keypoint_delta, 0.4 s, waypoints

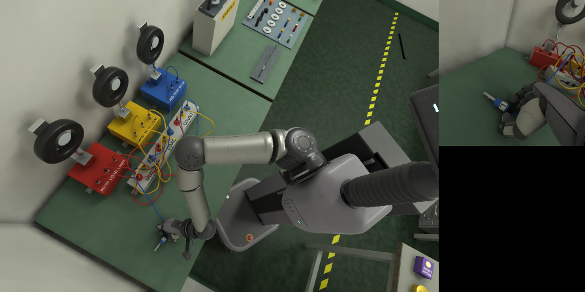R -55 886 -34, -28 86 -42, -83 0 56, 14, tips 14 21 91, 14 58 92, 5 37 62, -8 34 55. Base. Camera 891, 16 92 36, 99 -17 0

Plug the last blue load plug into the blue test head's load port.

R498508497497501503505501498t500500500i499500500m500500499r500500500 B500500500
